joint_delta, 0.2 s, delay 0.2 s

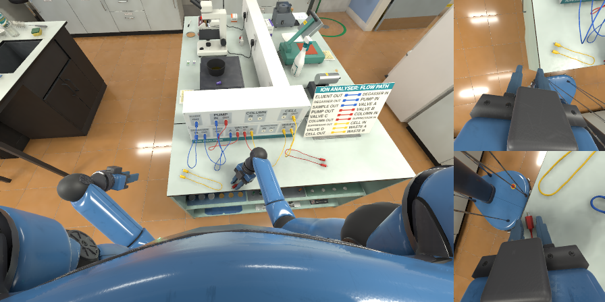R joints -7 2 85 28 -100 -113, 383 -74 820, -27 44 -86, 85 52 0, 28. L joints 42 -8 135 27 -108 -47, 382 360 1026, 48 -15 -87, -30 -95 0, 30. Torso joints 760. Base. Camera 97 -5 1669, 50 -4 -87, -8 -100 0

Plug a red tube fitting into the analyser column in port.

R500500497499503499472 B500500500
